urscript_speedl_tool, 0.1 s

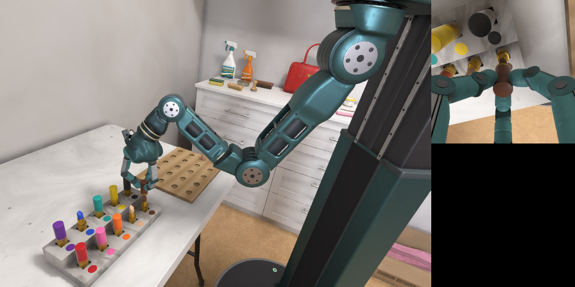R -152 430 537, 0 100 0, 96 0 29, 14, tips 0 -16 151, 14 8 151, -12 7 151. Base. Camera 551, 6 46 89, 99 -12 0

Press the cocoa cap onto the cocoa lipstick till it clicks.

speedl(in_tool([-0.004, 0.003, 0.026, 0.00, 0.00, 0.00]), a=5)
rq_move(232)
set_thumb([0.000, 0.000, 0.000])
set_index([0.000, 0.000, 0.000])
set_middle([0.000, 0.000, 0.000])
set_base([0.000, 0.000, 0.00])
